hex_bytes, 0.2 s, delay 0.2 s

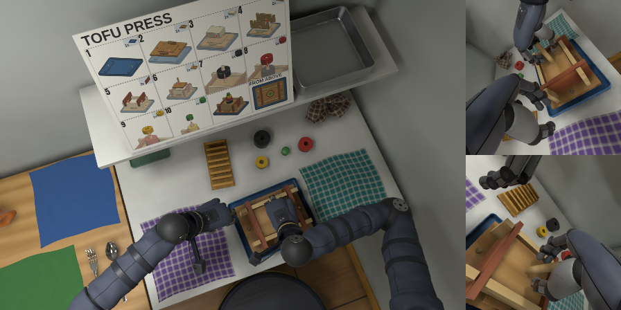R 139 1046 140, 20 98 9, -38 0 92, 28, tips 15 25 124, 24 69 125, 6 69 125, -10 41 65, -22 39 59. L -29 1018 112, 0 100 0, -90 0 -44, 26, tips 15 -27 124, 24 -67 126, 7 -67 125, -10 -40 66, -22 -39 59. Base. Camera 1180, 1 96 30, 100 -1 0

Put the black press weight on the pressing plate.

7F68037CB8008008009097FD78F800800865800800872800800800800800800800800800800800800800BC4800800800800800800800800800800800800800800800800800800
